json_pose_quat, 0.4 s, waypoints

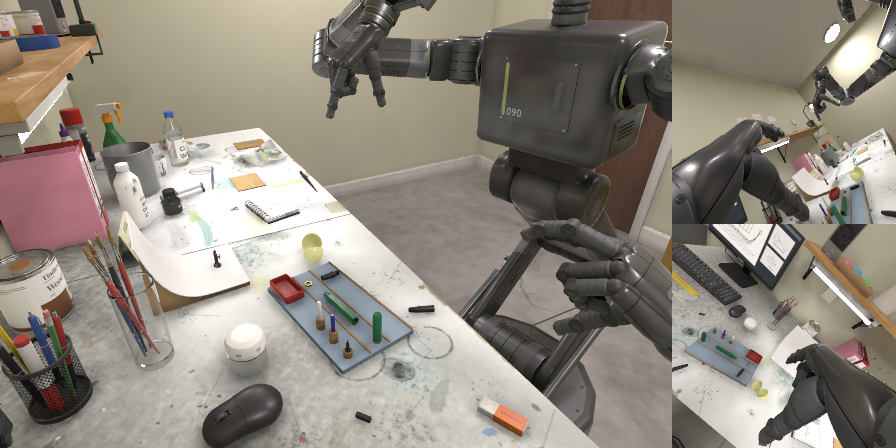R 428 -146 330, -2 2 -100, 100 -2 -2, 72, tips 15 -12 123, 15 105 124, 6 44 75, -10 40 66, -21 39 60. L 498 302 225, 15 -89 -42, -8 42 -91, 96, tips 15 12 123, 23 -106 124, 6 -106 125, -10 -40 66, -21 -39 59. Base. Camera 898 478 511, -48 -73 -48, -82 57 -4
{"right": {"position": [0.428, -0.146, 0.330], "rotation": [0.012, -0.716, -0.698, 0.000], "gripper": 0.072, "thumb": [0.015, -0.012, 0.123], "index": [0.015, 0.105, 0.124], "middle": [0.006, 0.044, 0.075], "ring": [-0.010, 0.040, 0.066], "little": [-0.021, 0.039, 0.060]}, "left": {"position": [0.498, 0.302, 0.225], "rotation": [0.044, -0.073, 0.841, -0.535], "gripper": 0.096, "thumb": [0.015, 0.012, 0.123], "index": [0.023, -0.106, 0.124], "middle": [0.006, -0.106, 0.125], "ring": [-0.010, -0.040, 0.066], "little": [-0.021, -0.039, 0.059]}, "base": [0.000, 0.000, 0.000]}

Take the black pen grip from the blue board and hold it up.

{"right": {"position": [0.523, -0.108, 0.180], "rotation": [0.017, -0.756, -0.655, -0.001], "index": [0.015, 0.106, 0.124], "middle": [0.006, 0.044, 0.074], "ring": [-0.009, 0.040, 0.067]}, "left": {"position": [0.500, 0.302, 0.224], "rotation": [0.043, -0.073, 0.840, -0.535]}}
